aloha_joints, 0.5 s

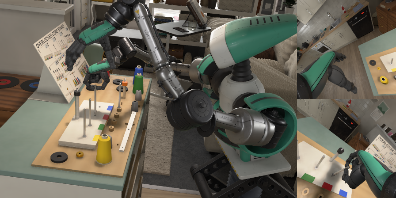R joints 79 55 -47 114 49 -97 58, 565 -250 1005, 8 -1 -100, 96 -28 8, 0, tips 18 36 106, 21 54 108, 6 45 62, -10 43 55, -22 42 51. L joints 117 18 -46 68 55 -113 35, 585 121 1251, 0 0 -100, -100 0 0, 96, tips 15 12 123, 21 -106 124, 4 -106 125, -13 -107 122, -28 -104 102. Torso joints 185. Base. Camera 602 1126 1627, -17 -89 -43, -99 15 8
[2.050, 0.317, -0.811, 1.189, 0.962, -1.974, 0.608, 1.00, 0.015, 0.012, 0.123, 0.021, -0.106, 0.124, 0.004, -0.106, 0.125, -0.013, -0.107, 0.122, -0.028, -0.104, 0.102, 1.376, 0.964, -0.821, 1.984, 0.851, -1.696, 1.008, 0.00, 0.018, 0.036, 0.106, 0.021, 0.054, 0.108, 0.006, 0.045, 0.062, -0.010, 0.043, 0.055, -0.022, 0.042, 0.051, 0.185, 0.000, 0.000, 0.000]

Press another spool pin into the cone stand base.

[2.051, 0.313, -0.814, 1.180, 0.960, -1.970, 0.605, 1.00, 0.015, 0.012, 0.123, 0.021, -0.106, 0.124, 0.004, -0.106, 0.125, -0.013, -0.107, 0.122, -0.028, -0.104, 0.102, 1.332, 0.978, -0.838, 1.998, 0.824, -1.659, 1.013, 0.00, 0.019, 0.044, 0.102, 0.020, 0.047, 0.103, 0.006, 0.045, 0.063, -0.010, 0.043, 0.056, -0.022, 0.042, 0.050, 0.185, 0.000, 0.000, 0.000]
